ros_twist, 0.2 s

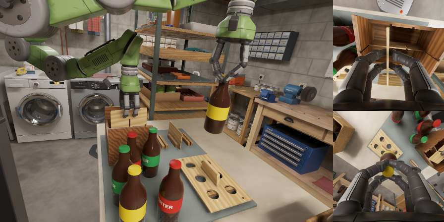R 693 -118 373, 0 0 -100, -86 52 0, 0, tips 20 -4 146, 18 7 146, -18 5 145, -18 -7 145. L 426 57 179, 1 -1 -100, -33 94 -1, 0, tips 19 5 146, 18 -8 146, -18 -8 146, -18 6 146. Base. Camera 463 -568 431, 16 93 -34, 99 -13 11

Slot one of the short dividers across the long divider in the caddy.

right_twist: {linear: {x: -0.002, y: 0.000, z: 0.000}, angular: {x: 0.00, y: 0.00, z: 0.00}}
right_gripper: {position: 0.000}
right_thumb: {thumb_x: 0.000, thumb_y: 0.000, thumb_z: 0.000}
right_index: {index_x: 0.000, index_y: 0.000, index_z: 0.000}
right_middle: {middle_x: 0.000, middle_y: 0.000, middle_z: 0.000}
right_ring: {ring_x: 0.000, ring_y: 0.000, ring_z: 0.000}
left_twist: {linear: {x: -0.015, y: -0.004, z: -0.032}, angular: {x: -0.02, y: 0.01, z: -0.32}}
left_gripper: {position: 0.000}
left_thumb: {thumb_x: 0.000, thumb_y: 0.000, thumb_z: 0.000}
left_index: {index_x: 0.000, index_y: 0.000, index_z: 0.000}
left_middle: {middle_x: 0.000, middle_y: 0.000, middle_z: 0.000}
left_ring: {ring_x: 0.000, ring_y: 0.000, ring_z: 0.000}
cmd_vel: {linear: {x: 0.000, y: 0.000}, angular: {z: 0.00}}
